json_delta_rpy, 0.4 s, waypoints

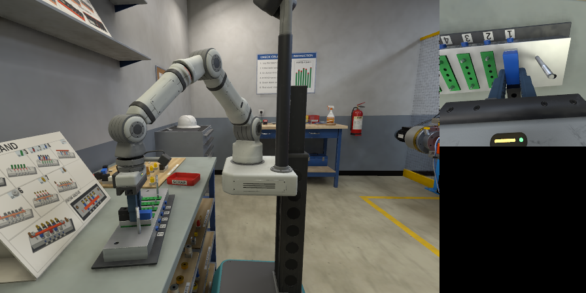R 365 558 70, -1 1 -100, -18 98 1, 21. Base. Camera 89 1102 347, 9 -98 -18, -100 -9 -2

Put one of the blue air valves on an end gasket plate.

{"arm": {"position": {"x": -0.2, "y": -0.2, "z": 0.8}, "rotation": {"roll": -0.3, "pitch": -0.3, "yaw": 0.0}, "grip": 0.29}, "base": {"forward": -0.1, "left": 0.0, "turn_left": 0.0}}
